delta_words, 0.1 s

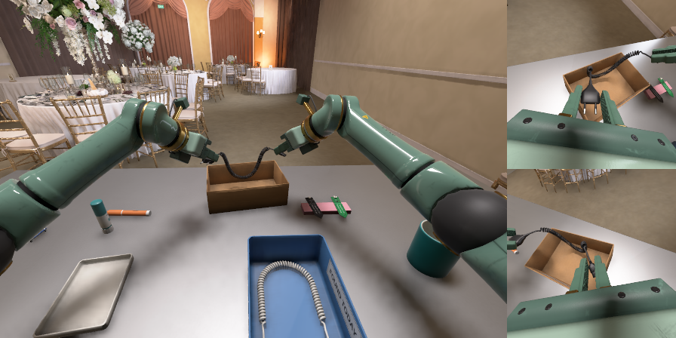R 81 251 585, -51 65 56, 74 -1 67, 13. L -125 250 538, 38 65 66, 87 0 -50, 34. Base. Camera 416, 0 48 88, 100 0 0

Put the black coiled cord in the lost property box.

R down 12 near 1 tipaway 0 close 12 L down 13 near 1 tipaway 0 close 34 B500500500
